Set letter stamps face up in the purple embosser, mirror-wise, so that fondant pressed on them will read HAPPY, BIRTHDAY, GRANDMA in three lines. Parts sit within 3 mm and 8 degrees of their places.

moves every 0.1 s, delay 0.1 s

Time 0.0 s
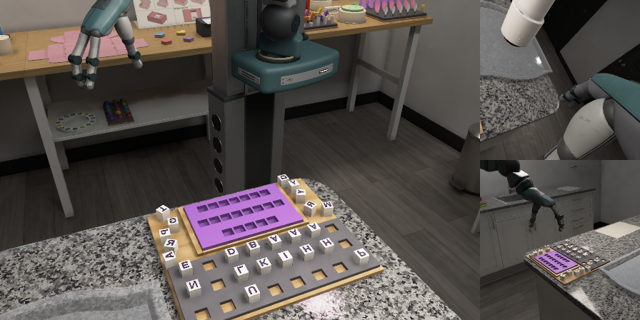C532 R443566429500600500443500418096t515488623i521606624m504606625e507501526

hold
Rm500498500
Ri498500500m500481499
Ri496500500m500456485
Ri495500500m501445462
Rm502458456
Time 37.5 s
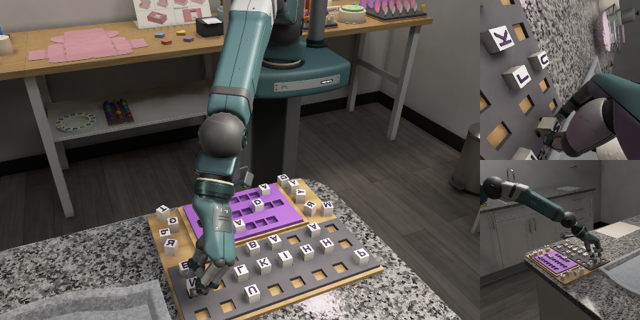C532 R482628364451586488538508408006t515533624i515563625m507544570e512539472

R503481512499500500500
R507489525498500501500
R510492539496500501500
R513492549495500501500
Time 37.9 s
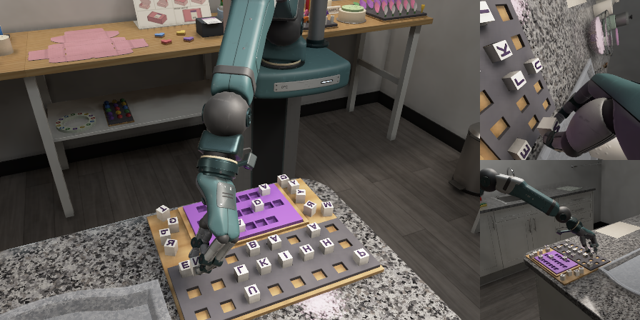C532 R484622370451586485538507408006t515533624i515563625m507544569e513531476

R515494557494500501500
R516497561494500502500
R516501563494500502500
R516503563494500501500
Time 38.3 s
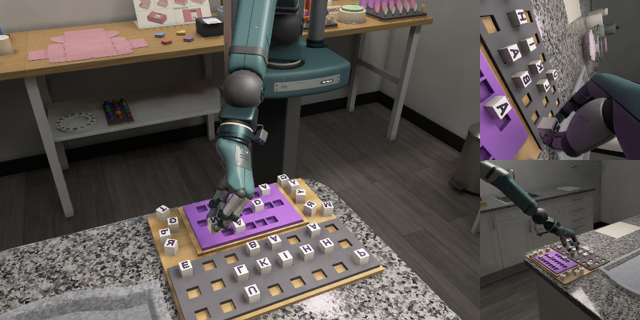C532 R490619393449583477539499408006t515533624i515563625m507544569e517514490

R515506559494500501500
R514508554495500501500
R511508545496500501500
R508507535497500501500
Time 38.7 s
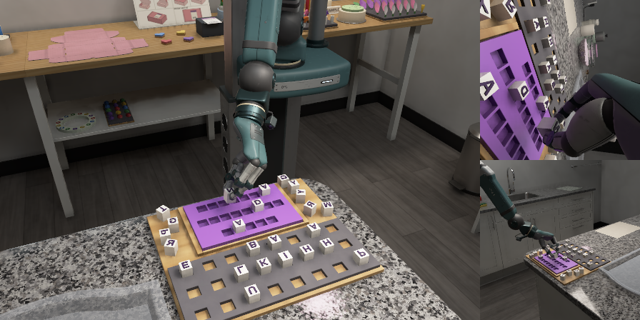C532 R496622416447580470539491408006t515533624i515563625m507544569e520505501

R504505520
hold
hold
hold
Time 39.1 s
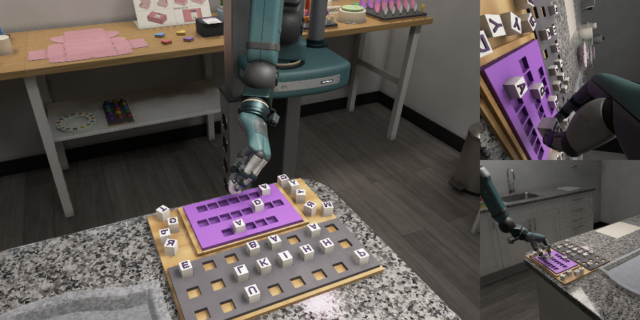C532 R498623423447579468539490409006t515533624i515563625m507544569e521503504

R501507502497499502500
R501514503495499503500
R501514502496499502500
R500509501
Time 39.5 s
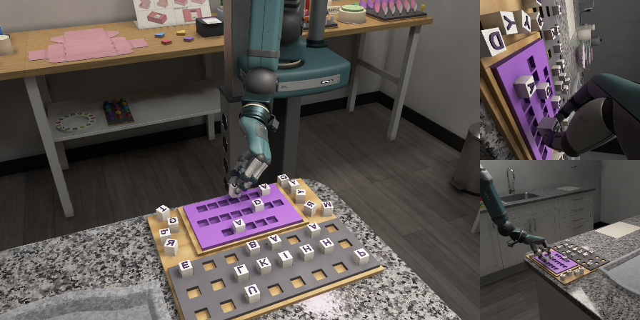C532 R498626424445576465540487409006t515533624i515563625m507544569e520505501

R501505502
R500504502501500500500
R499504498508501498500
R498504495515501495500
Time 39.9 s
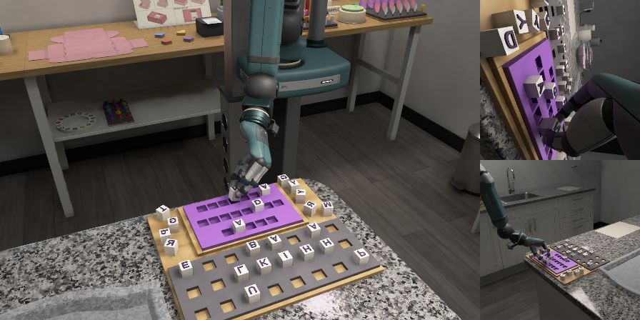C532 R498628424445576465541487409006t515533624i515564625m507544569e519507498

R498503494516502495500t500502499i501496499
R498502496512501496500
R499501497507501498500
hold
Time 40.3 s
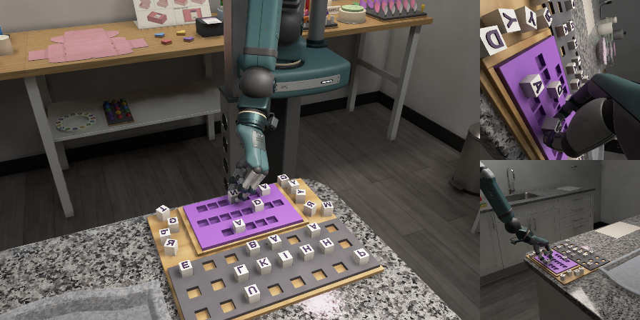C532 R497630423450584481539502408006t515533624i516564625m507544569e520506500

hold
R500500501
hold
Rt500501500i500499500
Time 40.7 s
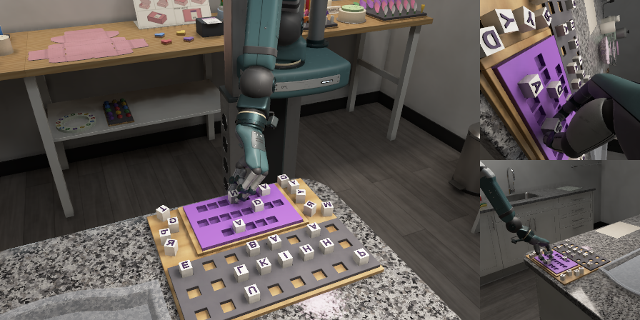C532 R497630423450585482538503408006t515533624i516563625m507544569e520506500

R500500500t500499500i500501500
Rt500496500i500503500
Rt500496500i500503500
Ri500503500
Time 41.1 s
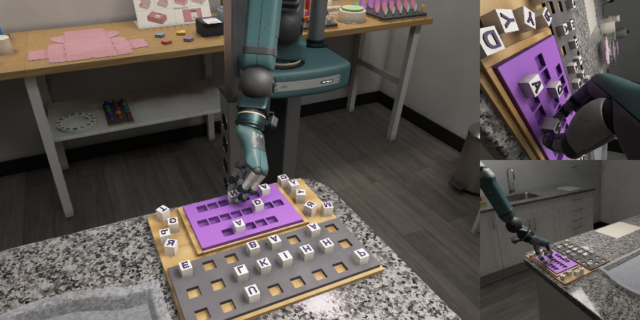C532 R497630423450585482538503408009t515530624i516565625m507544569e520506500

Rt500497500i500501500m500500502
hold
Rt500498500
Rm499500502
Ri499500500m499500502
R500499500m500500502
R500497500m500500502
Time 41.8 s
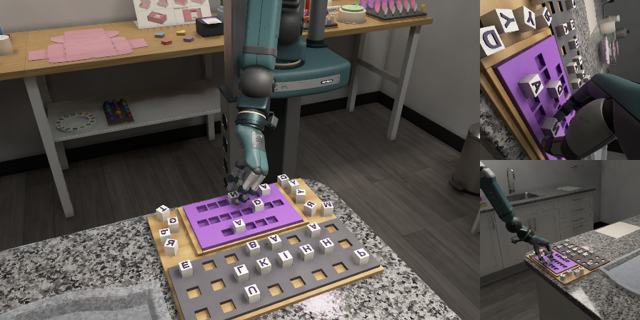C532 R497630423450585482538503408014t515527624i515567625m506544572e520506500

R500492500m500500502
R498486499
R491486493503502499500
R480488486506503498500
